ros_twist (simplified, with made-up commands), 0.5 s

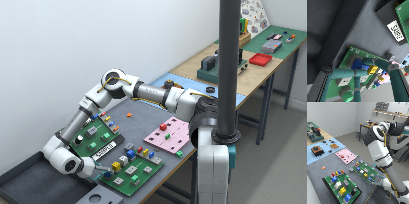R 459 -245 49, -34 -60 -73, -36 -63 69, 26, tips 0 17 187, 19 8 204, -18 8 204. Base. Camera 98 893 1118, 11 -85 -52, -99 -12 -2

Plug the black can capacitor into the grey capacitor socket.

twist: {linear: {x: 0.000, y: 0.000, z: 0.001}, angular: {x: 0.00, y: 0.00, z: 0.00}}
gripper: {position: 0.050}
thumb: {thumb_x: 0.000, thumb_y: 0.036, thumb_z: -0.025}
index: {index_x: 0.018, index_y: 0.005, index_z: -0.005}
middle: {middle_x: -0.021, middle_y: 0.005, middle_z: -0.005}
cmd_vel: {linear: {x: 0.000, y: 0.000}, angular: {z: 0.000}}
